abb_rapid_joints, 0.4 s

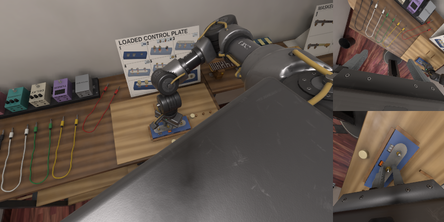R joints 68 35 -110 116 -68 -30 54, 357 -230 55, 0 0 -100, 91 42 0, 22. L joints 134 20 -130 82 -75 43 143, 577 261 500, 0 0 -100, 0 -100 0, 110. Torso joints 918. Head -36 60. Camera 104 -39 746, 40 -29 -87, -58 -81 0
T_ROB_R: MoveAbsJ [68.3,34.8,-110.0,116.4,-67.7,-30.1,53.7], vmax, fine, tool0;
T_ROB_R: g_MoveTo 21.6;
T_ROB_L: MoveAbsJ [133.5,20.1,-130.5,81.7,-74.6,43.0,142.8], vmax, fine, tool0;
T_ROB_L: g_MoveTo 110.0;
Set_torso [917.8];
Set_head [-35.6,60.2];

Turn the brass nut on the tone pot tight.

T_ROB_R: MoveAbsJ [70.8,33.9,-114.2,116.6,-64.8,-29.4,-0.2], vmax, fine, tool0;
T_ROB_L: MoveAbsJ [133.5,20.1,-130.4,81.7,-74.5,42.9,142.8], vmax, fine, tool0;
